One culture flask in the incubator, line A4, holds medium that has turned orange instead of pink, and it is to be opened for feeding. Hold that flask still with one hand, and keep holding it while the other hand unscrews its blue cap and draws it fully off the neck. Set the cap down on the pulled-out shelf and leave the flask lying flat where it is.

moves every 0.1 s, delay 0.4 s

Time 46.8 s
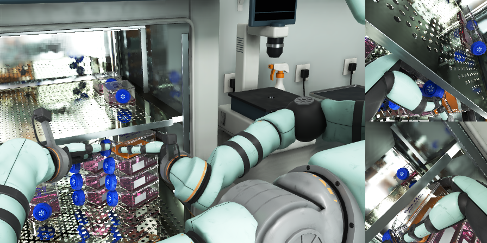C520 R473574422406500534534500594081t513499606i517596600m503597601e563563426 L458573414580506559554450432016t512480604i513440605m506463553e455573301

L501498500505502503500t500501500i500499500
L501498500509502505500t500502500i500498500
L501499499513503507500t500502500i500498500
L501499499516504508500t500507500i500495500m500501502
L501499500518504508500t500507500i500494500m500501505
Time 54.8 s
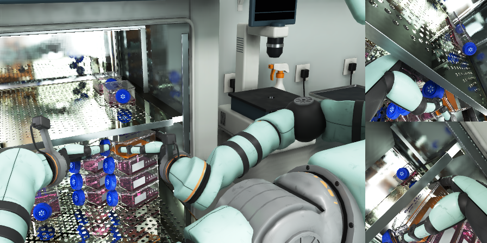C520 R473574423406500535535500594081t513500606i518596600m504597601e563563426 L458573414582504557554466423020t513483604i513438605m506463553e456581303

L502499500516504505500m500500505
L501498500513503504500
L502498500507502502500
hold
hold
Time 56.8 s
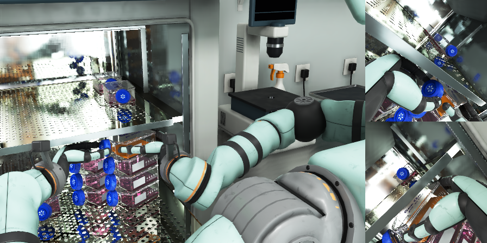C520 R473574422406500534534500594081t513500606i518596600m504597601e563563426 L458573414585500552552489415015t513480604i513439605m506463558e462600309

L500497497486497492500e493464493
L500497497487497493500
L500498498492498496500t502486496m500499499
L501498499497499499500
hold
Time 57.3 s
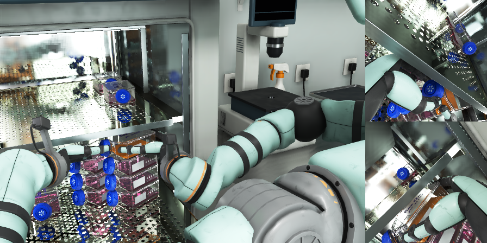C520 R473574422406500534534500594081t513500606i518596600m504597601e563563426 L458573414582505557554463425015t512480604i514440605m506463555e456582302

hold
hold
hold
hold
hold
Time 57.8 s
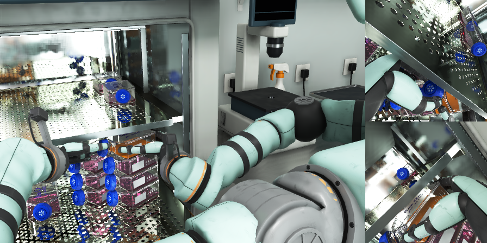C520 R473574423406500535535500594081t513500606i518596600m504597601e563563426 L457573413580506559554450432016t513480604i514440605m506462553e455572301

hold
L500498498
L498497496
L497498494
L496499491500500501500i501515497m500500499
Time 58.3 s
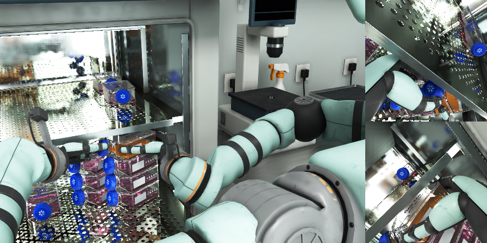C520 R473574423406500535535500594081t513500606i518596600m504597601e563563426 L457573413580506559554450432016t513480604i514440605m506462553e455572301

L497502481499500506500
L498506471497500512500
L500509469496500516500
L502512474496500517500
L502516486494501517500
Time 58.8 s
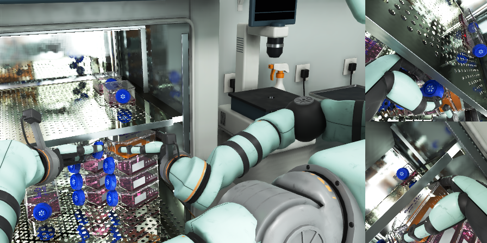C520 R473574423406500535535500594081t513500606i518596600m504597601e563563426 L455573410580508559555451432016t513480604i513440605m506462553e456573299

L501519496493502517500
L502522500492503517500
L502522502492502517500
L501521501492502517500t501487497
L502519500492503517500
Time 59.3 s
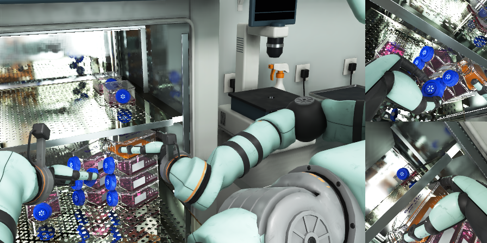C520 R473574422406500535535500594081t513500606i518596600m504597601e563563426 L454580398575533558566462436016t513480604i513440606m506462552e461572289

L502515499492504516500
L502512499491504516500
L502510498491505516500
L502507496491505515500
L502503495491506515500
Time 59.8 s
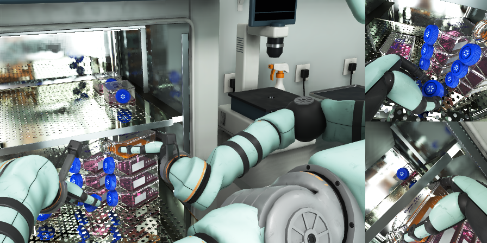C520 R473574423406500535535500594081t513500606i518596600m504597601e563563426 L454595398560566545574476437016t513480604i513440606m506462552e460566290

L502501495491506515500
L502501495491506515500
L503501494490507514500
L503501494490507514500
L502501495492506514500
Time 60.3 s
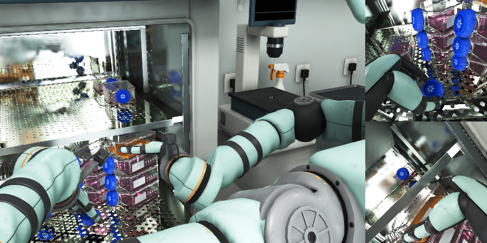C520 R473574423406500535535500594081t513500606i518596600m504597601e563563426 L453601396544585529573486433016t513480604i513440606m506462552e458558293

L502499497495504509500
Lt500487497
hold
hold
hold
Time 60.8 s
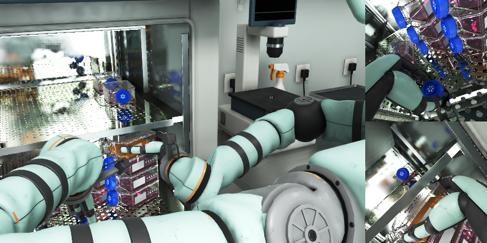C520 R473574423406500535535500594081t513500606i518596600m504597601e563563426 L453603393519598508567493426016t513480604i513440606m506462552e457551297

hold
hold
hold
hold
hold
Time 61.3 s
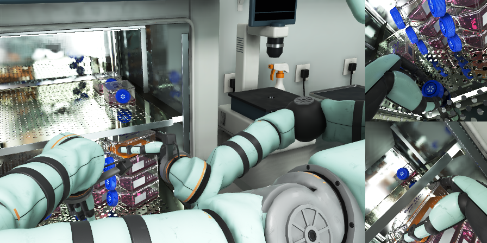C520 R473574423406500535535500594081t513500606i518596600m504597601e563563426 L453603393518598507566493425016t513480604i513440606m506462552e457550298

L501503499504499498500
L501508498508499497500
L501507498506500498500
L501503499
hold
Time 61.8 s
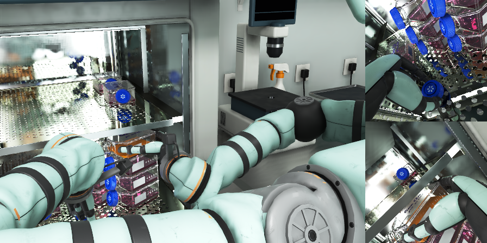C520 R473574423406500535535500594081t513500606i518596600m504597601e563563426 L453603393519598508566493425016t513480604i513440606m506462552e457550298

L502499500
hold
hold
hold
hold
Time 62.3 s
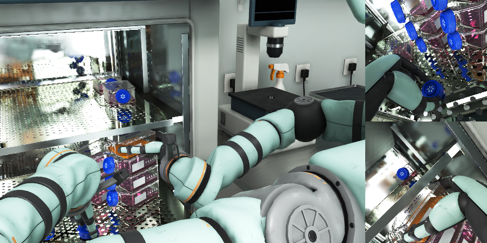C520 R473574422406500535535500594081t513500606i518596600m504597601e563563426 L453606393522597515567497425016t513481604i513440606m506462552e458555294

Rt502530500
hold
hold
hold
hold
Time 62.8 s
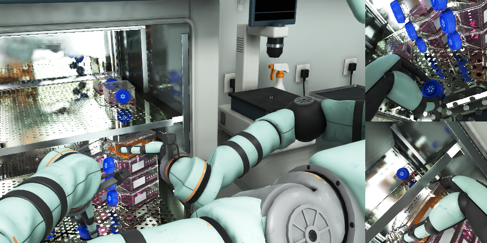C520 R473574423406500535535500594081t513500606i518596600m504597601e563563426 L453606393521597515567497425016t513481604i513440606m506462552e458555294

hold
hold
hold
hold
hold
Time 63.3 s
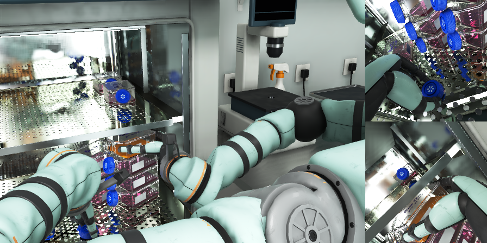C520 R473574423406500535535500594081t513500606i518596600m504597601e563563426 L453606393521597515567497425016t513481604i513440606m506462552e458555294

hold
L502501498503500502500
L502502498505500504500
L502501498503500503500
hold
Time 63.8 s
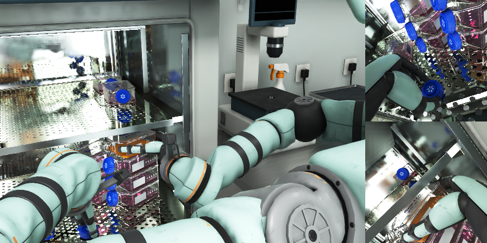C520 R473574423406500535535500594081t513500606i518596600m504597601e563563426 L453606393521597515567497425016t513481604i513440606m506462552e458555294

L501501500
hold
hold
hold
Rt500530500
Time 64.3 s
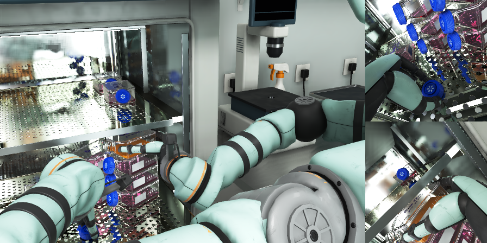C520 R473574422406500535535500594081t513500606i518596600m504597601e563563426 L453606392518597519567503425016t513480604i513440606m506462552e459559292

hold
hold
hold
hold
hold
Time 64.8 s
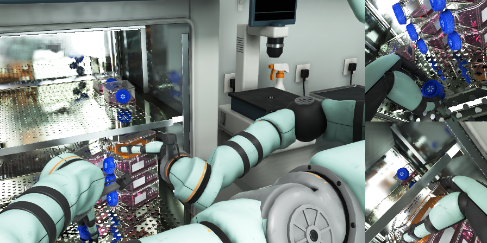C520 R473574422406500535535500594081t513500606i518596600m504597601e563563426 L453606392518597519566502425016t513480604i513440606m506462552e458558292

hold
hold
Lt499487497i502515496
hold
hold
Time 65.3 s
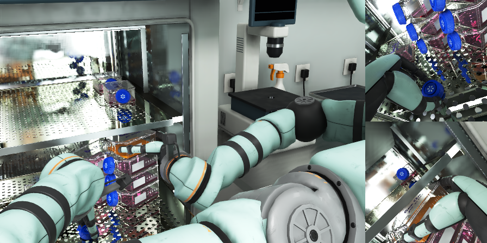C520 R473574422406500535535500594081t513500606i518596600m504597601e563563426 L453606392518597519566502425016t513480604i513440606m506462552e458558292

hold
hold
hold
hold
hold
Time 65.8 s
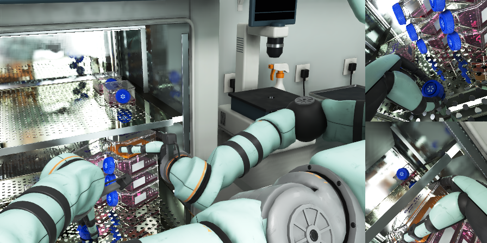C520 R473574423406500535535500594081t513500606i518596600m504597601e563563426 L453606392518597519567502425016t513480604i513440606m506462552e458558292

hold
hold
hold
hold
hold
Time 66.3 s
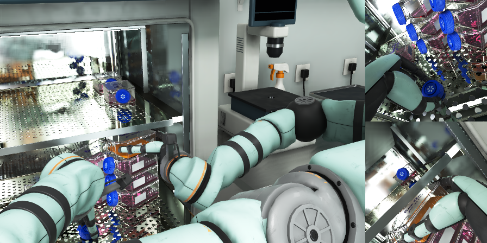C520 R473574423406500535535500594081t513500606i518596600m504597601e563563426 L453606393518597519567502425016t513480604i513440606m506462552e458558292

hold
hold
hold
hold
hold
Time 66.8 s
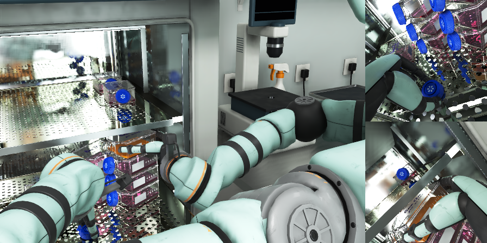C520 R473574423406500535535500594081t513500606i518596600m504597601e563563426 L453606392518597519567502425016t513480604i513440606m506462552e458558292

hold
hold
hold
L501498500500500500500
hold
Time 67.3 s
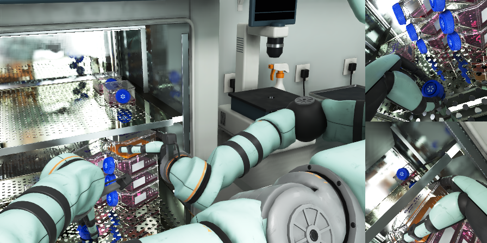C520 R473574423406500535535500594081t513500606i518596600m504597601e563563426 L453606392518597519567502425016t513480604i513440606m506462552e458558292

hold
hold
Rt501529500 L502499499t501487497i501514496
Rt501514501i500493502m500495501 Lt501494499i501507499
Rt500499500i500501500m500501500 Lt500501500i501500500
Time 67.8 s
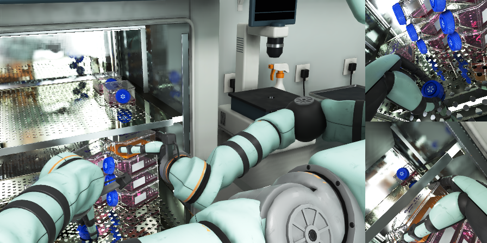C520 R473574423406500535535500594081t513500606i518596600m504597601e563563426 L453606393518597519567502425016t512481604i513440606m506462552e458558293

Ri500501499m500501499 Li500499500
Rt500499500i500502499m500502499 Lt500502500i500499500
Rt500499500i500502498m500502498 Lt500503500i500499500
Rt500498499i500503497m500503497 Lt500505500i500498500
Rt500487495i500509493m500508494 Lt500511500i500491499m500501504
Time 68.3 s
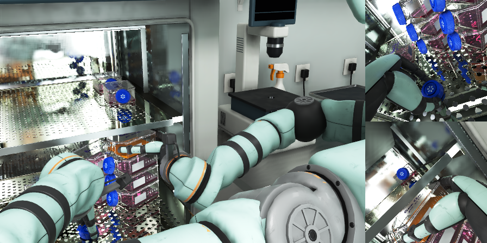C520 R473574423406500535535500594081t513498606i518597599m504598601e563563426 L453606393518597519567502425018t512481604i514439606m506462552e458558292

Rt500478490i500510493m500511492 Lt500512500i499492499m500502506
Rt499475486i500509494 Lt501512500i500495499m500501507
Rm500505496 Lt501509500i500499500m500500505
Rt500491492 Lm499499504
Rt501497496
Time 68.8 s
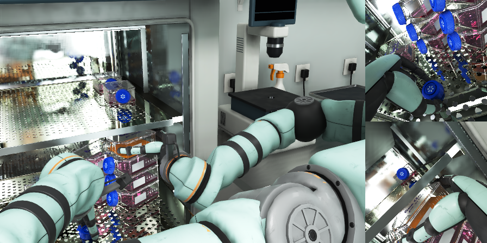C520 R473574423406500535535500594081t513492604i518603594m504604596e563563426 L453606393518597519567502425025t512486604i513433605m506463554e458558292

Rm500499500 Lt500501500m500500502
Lt499499500
Lt499498501m500500501
Lt499497501
Lt499497501
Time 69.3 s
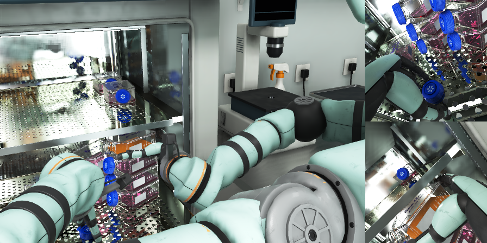C520 R473574423406500535535500594081t513470590i518610590m503611591e563563426 L453606393518597519567502425037t513496604i513430605m505463561e458558292

Lt499496500
Lt499495500
R504499497500499500500 L501497500t499495500
R509498493500497500500e502492504 L501493499501500501500t499495500
R515498489500495500500e503486507 L501486498t500498500
